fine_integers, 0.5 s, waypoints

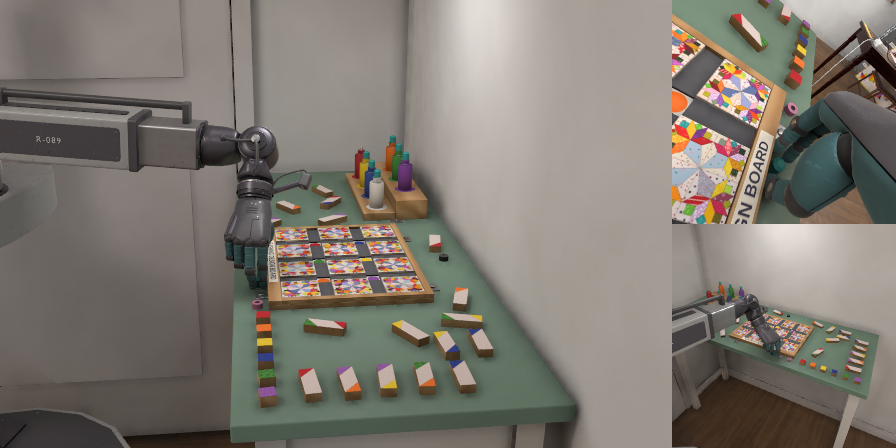R 638 -48 17, -1 -1 -100, 12 -99 0, 21, tips 15 29 122, 24 65 123, 6 66 123, -9 31 78, -18 32 70. Base. Camera 988 -1243 557, -17 93 -34, 98 18 0
63782,-4768,1663,31315,1809,-130,2118,1520,2937,12172,2403,6550,12286,588,6559,12314,-862,3146,7833,-1828,3193,7005,0,0,0

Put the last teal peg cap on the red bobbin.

63817,-4752,1666,31323,1812,-134,1157,1517,3420,12173,2403,6225,12285,588,5959,12314,-871,3087,7794,-1803,3199,7033,-2,1,0
